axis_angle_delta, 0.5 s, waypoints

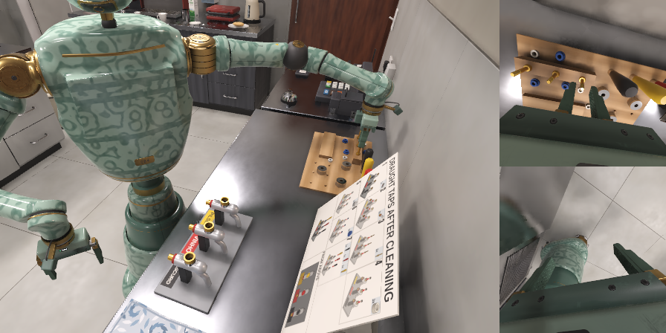R 327 -249 822, 0 0 -100, 0 -100 0, 110. L 338 735 993, 0 0 -100, 72 -69 0, 26. Base. Camera 959 -31 1561, -71 35 -61, 43 90 2

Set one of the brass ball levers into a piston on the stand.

right position: 0.0 0.0 0.0
left position: 0.0 0.1 -2.2
base: 0.0 0.0 0.0
